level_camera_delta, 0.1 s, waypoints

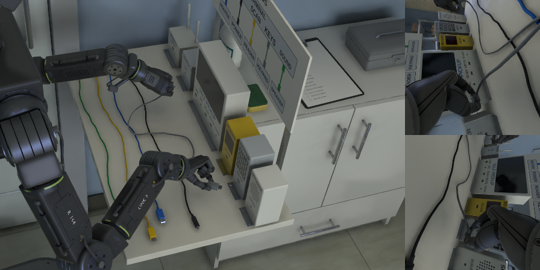R 138 1349 1136, 68 71 -18, 26 0 97, 5, tips 13 28 104, 13 53 106, 6 38 52, -9 36 47, -18 35 42. L 15 1333 1471, 41 70 58, -81 -1 58, 5, tips 12 -27 104, 14 -52 105, 6 -38 53, -8 -36 47, -18 -35 43. Base. Camera 2263, 6 72 70, 100 -9 0

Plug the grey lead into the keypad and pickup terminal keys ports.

R496500502500475500495t501512496i502488496m500499501r500500500l500500500 L515500457499525500495t501488496i501511497m500501501r500500500l500501500 B500500500
